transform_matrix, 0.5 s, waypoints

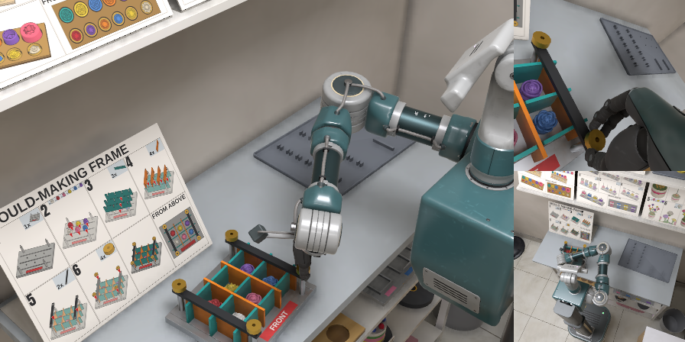R 319 132 94, 0 0 -100, 64 -77 0, 20, tips 14 29 124, 24 64 125, 5 64 125, -10 43 56, -22 42 51. Base. Camera -220 868 1034, 53 -59 -61, -75 -66 -1
matrix: 0.768 0.641 0.003 0.319 0.641 -0.768 -0.001 0.132 0.001 0.002 -1.000 0.094; gripper: 0.020; thumb: 0.014 0.029 0.124; index: 0.024 0.064 0.125; middle: 0.005 0.064 0.125; ring: -0.010 0.043 0.056; little: -0.022 0.042 0.051
base: 0.000 0.000 0.000

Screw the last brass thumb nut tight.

matrix: 0.767 0.642 0.004 0.319 0.642 -0.767 -0.004 0.132 0.001 0.006 -1.000 0.094; gripper: 0.031; thumb: 0.015 0.023 0.124; index: 0.024 0.070 0.125; middle: 0.005 0.069 0.125; ring: -0.010 0.042 0.060; little: -0.022 0.041 0.054
